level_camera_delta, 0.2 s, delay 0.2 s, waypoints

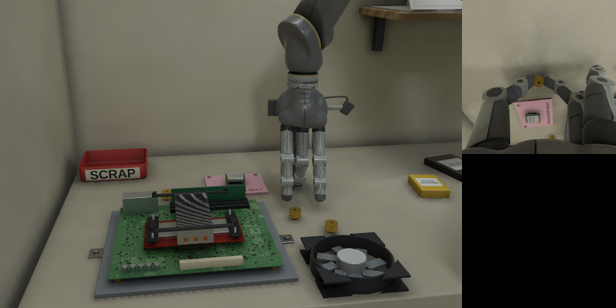R 134 368 906, -1 100 -4, -2 -4 -100, 16, tips 0 -21 175, 30 103 174, 0 18 177, -30 97 176. Base. Camera 398, 0 34 94, 100 0 0

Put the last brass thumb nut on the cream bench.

R500504500500500500486t500513495i500505496m500480492r500500500 B500500501
